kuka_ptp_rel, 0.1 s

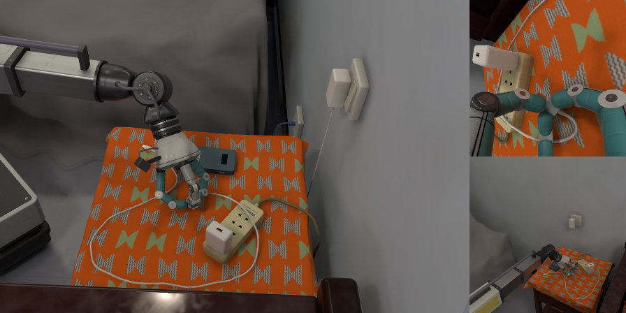R joints -38 126 138 -40 -64 -118, 776 390 589, 70 -18 -69, -67 18 -72, 12, tips 0 -11 131, 14 5 132, -14 5 133. Torso joints 280. Camera 1221 9 1382, -45 50 -74, 69 72 6

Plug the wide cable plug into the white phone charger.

PTP_REL {A1 -0.01, A2 0.0, A3 0.0, A4 -0.12, A5 0.06, A6 0.06}
GRIP(0.0)
SET_torso({t1 -2.6})
